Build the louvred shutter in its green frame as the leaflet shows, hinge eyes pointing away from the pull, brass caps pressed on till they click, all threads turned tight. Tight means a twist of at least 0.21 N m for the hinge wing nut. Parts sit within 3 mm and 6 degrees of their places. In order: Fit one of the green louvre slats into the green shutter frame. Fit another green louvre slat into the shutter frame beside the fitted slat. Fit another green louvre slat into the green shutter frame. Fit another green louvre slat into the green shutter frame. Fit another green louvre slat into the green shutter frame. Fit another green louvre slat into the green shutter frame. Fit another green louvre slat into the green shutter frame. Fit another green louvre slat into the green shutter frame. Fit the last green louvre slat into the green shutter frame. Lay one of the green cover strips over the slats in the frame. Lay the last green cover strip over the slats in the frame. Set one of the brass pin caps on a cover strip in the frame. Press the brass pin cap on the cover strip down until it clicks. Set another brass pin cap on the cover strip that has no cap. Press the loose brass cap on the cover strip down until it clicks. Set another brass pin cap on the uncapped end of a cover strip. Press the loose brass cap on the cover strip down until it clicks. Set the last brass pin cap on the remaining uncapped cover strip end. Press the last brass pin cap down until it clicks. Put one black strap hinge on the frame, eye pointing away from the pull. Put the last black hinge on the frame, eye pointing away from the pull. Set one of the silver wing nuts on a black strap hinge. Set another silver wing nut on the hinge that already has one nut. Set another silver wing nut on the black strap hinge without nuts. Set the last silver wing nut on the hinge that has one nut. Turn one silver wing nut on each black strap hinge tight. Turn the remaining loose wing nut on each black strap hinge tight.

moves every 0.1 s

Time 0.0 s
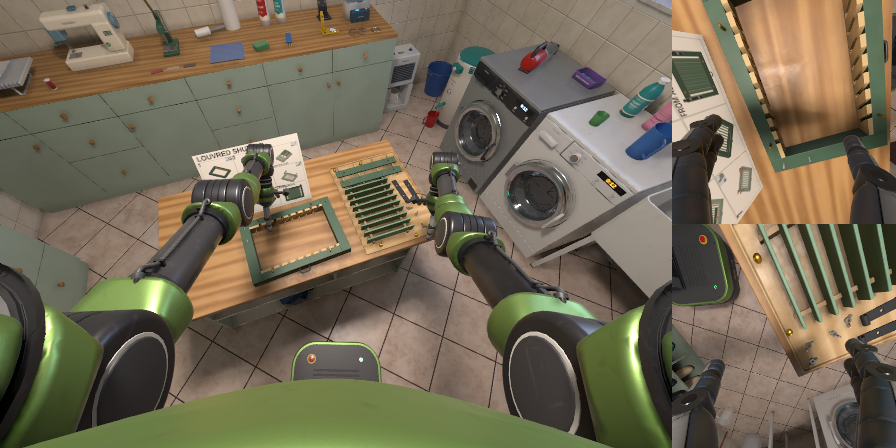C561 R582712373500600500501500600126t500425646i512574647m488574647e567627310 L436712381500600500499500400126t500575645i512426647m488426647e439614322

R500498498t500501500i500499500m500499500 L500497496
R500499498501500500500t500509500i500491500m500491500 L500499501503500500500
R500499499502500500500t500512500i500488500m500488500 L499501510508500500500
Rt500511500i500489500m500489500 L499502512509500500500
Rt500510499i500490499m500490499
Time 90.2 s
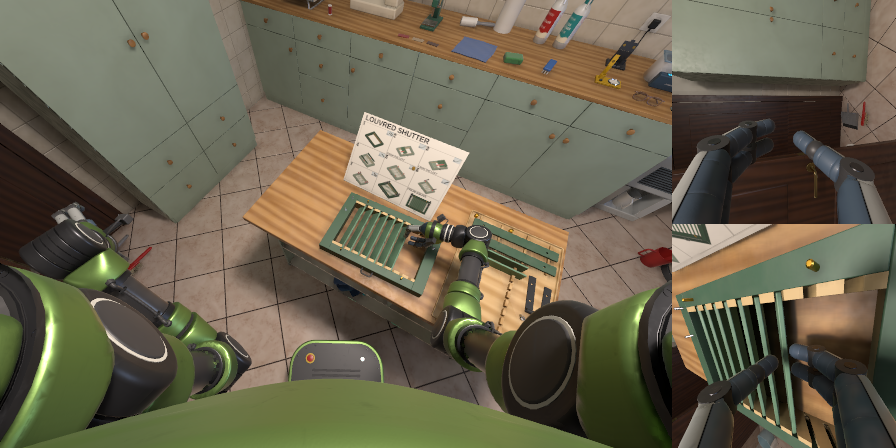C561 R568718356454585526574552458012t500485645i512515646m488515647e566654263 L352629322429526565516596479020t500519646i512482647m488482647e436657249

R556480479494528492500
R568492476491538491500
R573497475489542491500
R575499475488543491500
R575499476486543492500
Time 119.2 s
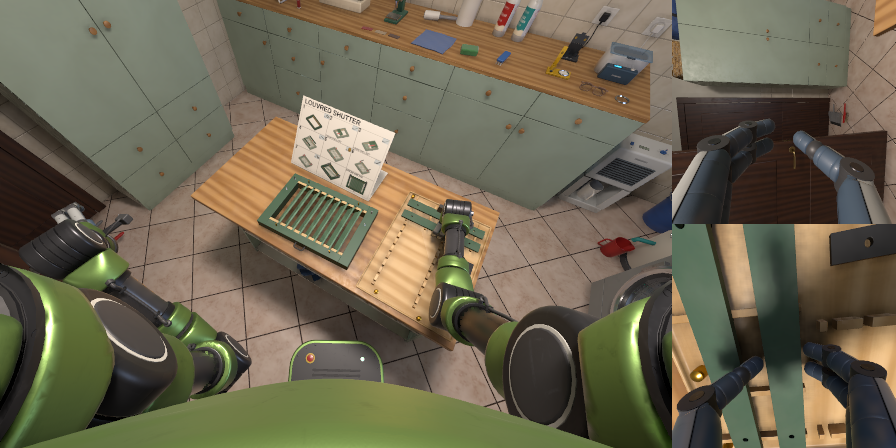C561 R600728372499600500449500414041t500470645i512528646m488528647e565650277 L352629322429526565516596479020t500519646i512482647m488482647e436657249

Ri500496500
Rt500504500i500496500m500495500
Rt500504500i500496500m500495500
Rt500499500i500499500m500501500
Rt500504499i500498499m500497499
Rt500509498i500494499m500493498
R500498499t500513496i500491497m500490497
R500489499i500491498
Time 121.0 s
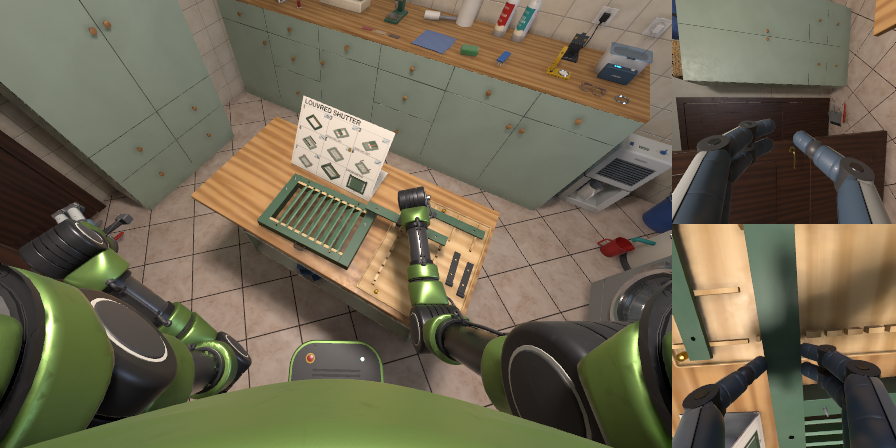C561 R562710370500600501450501413033t500474645i512524646m488524646e554654268 L352629322429526565516596479020t500519646i512482647m488482647e437657249

R415499495500499501500
R415499495
R415500495
R415500495
R415499495500499501500
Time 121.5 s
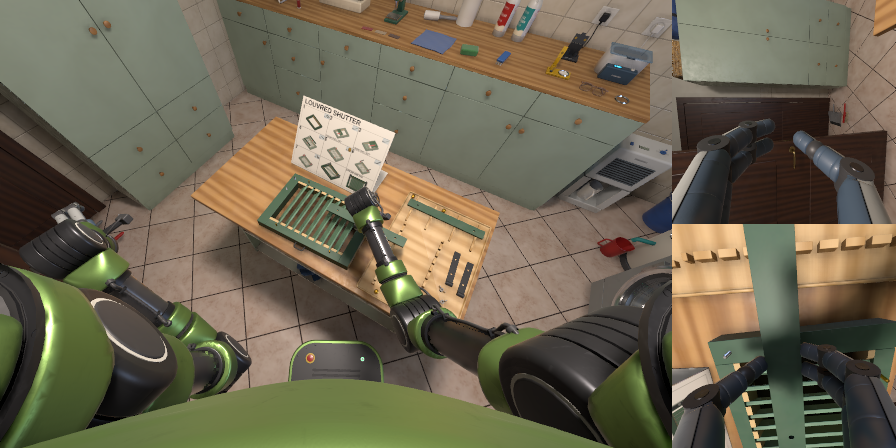C561 R524711368500600501451501413033t500474645i512524646m488524646e544653270 L352629322429526565516596479020t500519646i512482647m488482647e436657250

R416499496
R416499495
R416499495500499500500
R416499495
R422499495
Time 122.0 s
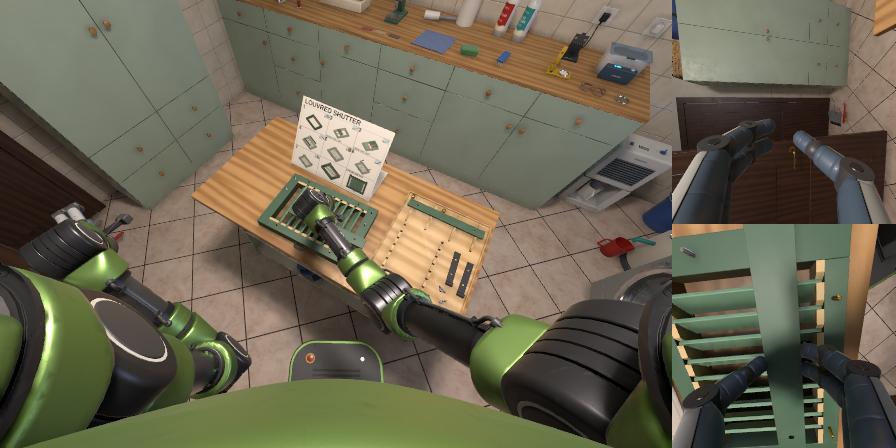C561 R487711366500600501452501412033t500474645i512524646m488524646e528646280 L352629322429526565516596479020t500519646i512482647m488482647e437657249

R432501496500499501500
R454509496
R476515497
R492514498
hold
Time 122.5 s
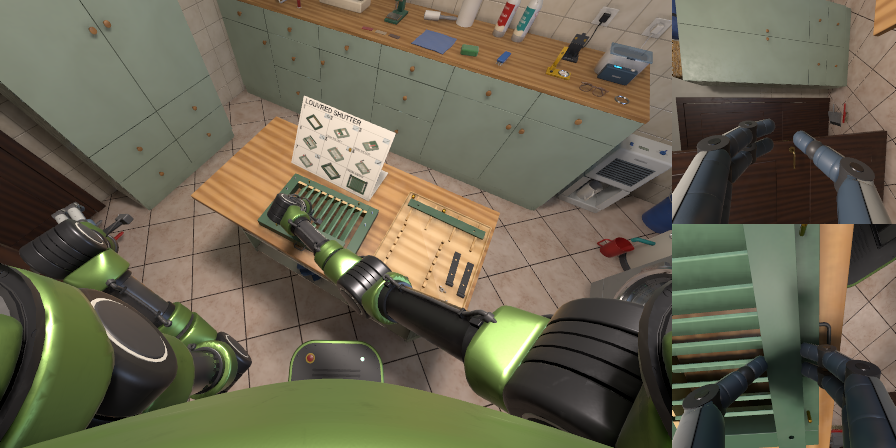C561 R468715365500600500453500412033t500474645i512524646m488524646e515637286 L352629322429526565516596479020t500519646i512482647m488482647e437657249

hold
hold
hold
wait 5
R502499499
R503499499
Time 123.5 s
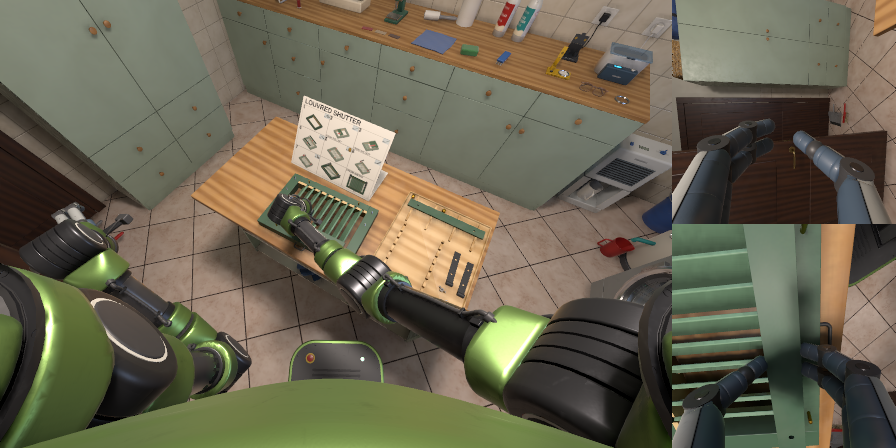C561 R468716365500600501453500412033t500474645i512524646m488524646e515637286 L352629322429526565516596479020t500519646i512482647m488482647e437657249

hold
hold
hold
R499499494499500500500
R496500489
R493500484
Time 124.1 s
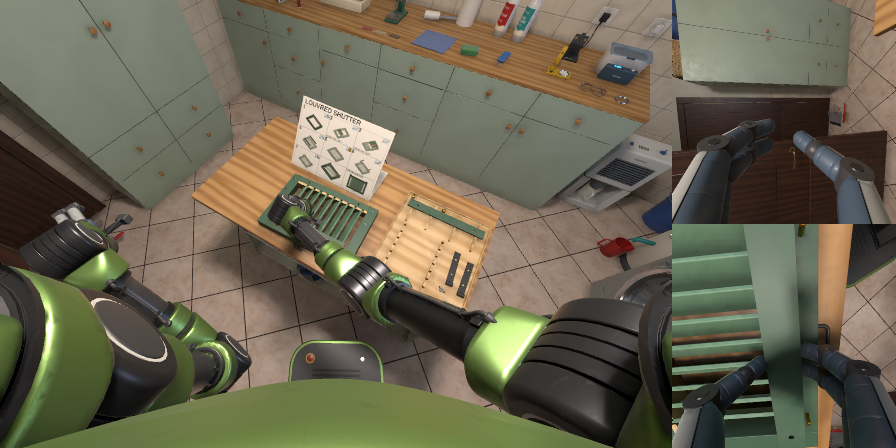C561 R468716364500600500453500412033t500474645i512524646m488524646e515637286 L352629322429526565516596479020t500519646i512482647m488482647e437657249

R492501482499501500500
R493503484
R496505489
hold
hold
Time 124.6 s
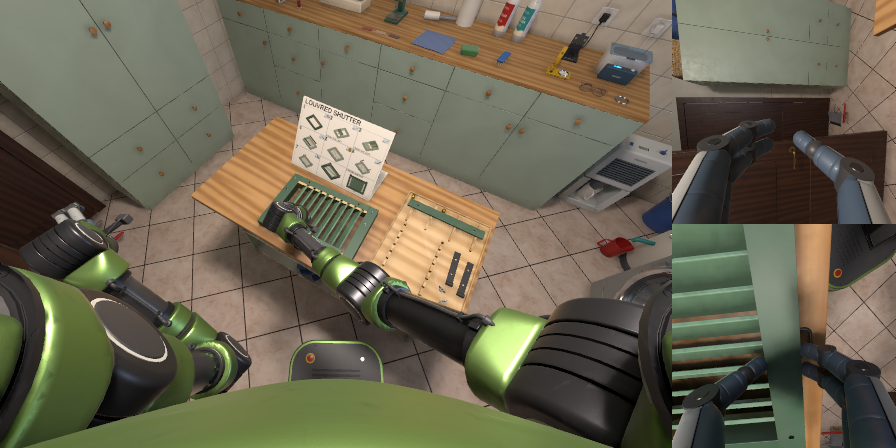C561 R465717358500600499452499412033t500474645i512524646m488524646e515638283 L352629322429526565516596479020t500519646i512482647m488482647e437657250

hold
hold
R501502499
R501504499
R501506498
R501498499
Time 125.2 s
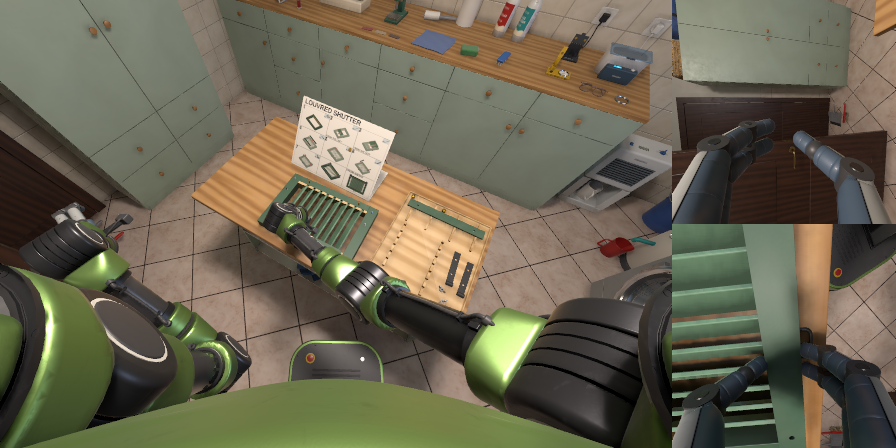C561 R465719358500600499452499412033t500474645i512524646m488524646e514638284 L352629322429526565516596479020t500519646i512482647m488482647e437657249

hold
hold
hold
hold
hold
R502498498
